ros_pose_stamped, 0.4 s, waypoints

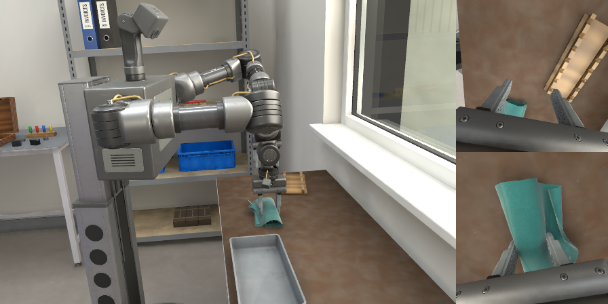R 458 13 16, 0 0 -100, -99 -13 0, 47. L 453 219 116, 0 0 -100, 99 13 0, 70. Base. Camera 447 -1153 581, -10 95 -29, 99 9 -5
right_pose: {position: {x: 0.4585, y: 0.0134, z: 0.0161}, orientation: {x: -0.752, y: 0.660, z: -0.001, w: 0.001}}
right_gripper: {position: 0.0471}
left_pose: {position: {x: 0.4532, y: 0.2190, z: 0.1162}, orientation: {x: -0.661, y: -0.751, z: -0.001, w: 0.002}}
left_gripper: {position: 0.0700}
base: {forward: 0.0000, left: 0.0000, turn_left: 0.000}

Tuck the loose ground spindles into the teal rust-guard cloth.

right_pose: {position: {x: 0.4594, y: 0.0130, z: 0.0168}, orientation: {x: -0.750, y: 0.659, z: 0.034, w: -0.042}}
right_gripper: {position: 0.0373}
left_pose: {position: {x: 0.4536, y: 0.2191, z: 0.1156}, orientation: {x: -0.661, y: -0.751, z: 0.000, w: 0.003}}
base: {forward: 0.0001, left: 0.0000, turn_left: 0.000}
